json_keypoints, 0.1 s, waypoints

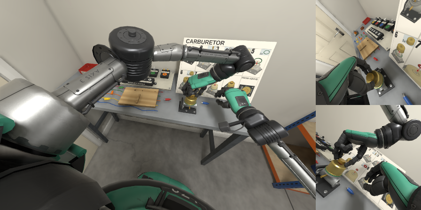R 523 -96 106, 61 27 -75, 68 32 67, 8, tips 15 35 124, 21 58 125, 4 58 125, -12 59 122, -28 61 110. L 511 19 106, 0 2 -100, 9 -100 -2, 28, tips 15 -25 124, 24 -68 125, 7 -68 125, -10 -40 66, -22 -39 60. Base. Head 21 45. Camera 114 30 468, 59 26 -77, 36 -93 -3
{"right": {"points": [449.9, -129.2, 195.1, 513.4, -100.8, 96.3, 532.0, -92.0, 114.7], "thumb": [14.8, 35.4, 124.5], "index": [20.9, 58.3, 125.3], "middle": [4.1, 57.9, 125.2], "ring": [-12.5, 58.7, 121.8], "little": [-27.6, 60.7, 109.5]}, "left": {"points": [511.2, 16.9, 226.3, 513.1, -5.0, 105.9, 508.6, 42.8, 106.7], "thumb": [15.4, -25.3, 123.8], "index": [23.8, -68.5, 125.2], "middle": [6.6, -68.3, 124.9], "ring": [-9.8, -39.9, 66.3], "little": [-21.5, -38.8, 59.7]}, "base": [0.0, 0.0, 0.000], "head": [0.375, 0.790]}

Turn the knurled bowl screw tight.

{"right": {"points": [449.7, -128.3, 195.8, 513.3, -101.2, 96.7, 532.2, -92.0, 115.3], "thumb": [14.7, 34.6, 124.4], "index": [21.4, 58.4, 125.1], "middle": [4.1, 57.4, 124.0], "ring": [-12.5, 58.6, 121.9]}, "left": {"points": [511.0, 16.7, 226.8, 511.5, -0.6, 106.5, 510.0, 38.2, 107.2], "thumb": [14.9, -29.5, 123.8], "index": [23.8, -61.5, 125.3], "middle": [6.6, -62.5, 124.9], "ring": [-9.8, -40.8, 66.0], "little": [-21.3, -38.8, 59.8]}, "base": [0.2, 0.2, 0.000], "head": [0.366, 0.779]}
